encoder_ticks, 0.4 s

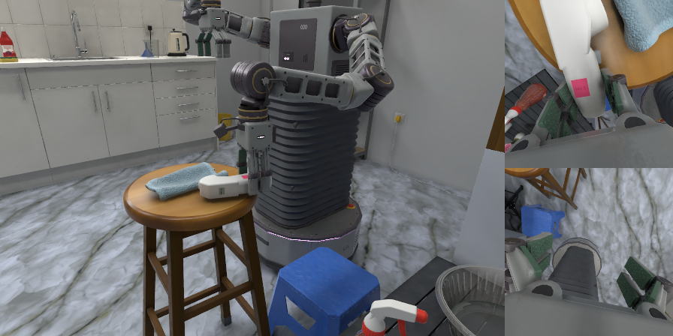R joints 106 23 -87 96 106 -97 74, 508 6 1000, 0 0 -100, 0 -100 0, 112. L joints 54 41 -36 62 52 -100 -9, 681 465 748, -1 1 -100, -24 -97 -1, 49. Torso joints 203. Camera 1088 996 1052, -56 -74 -38, -80 60 1
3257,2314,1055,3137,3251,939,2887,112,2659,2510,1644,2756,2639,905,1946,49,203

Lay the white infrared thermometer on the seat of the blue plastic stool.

3257,2314,1055,3137,3251,939,2887,112,2674,2514,1649,2767,2642,881,1949,25,203
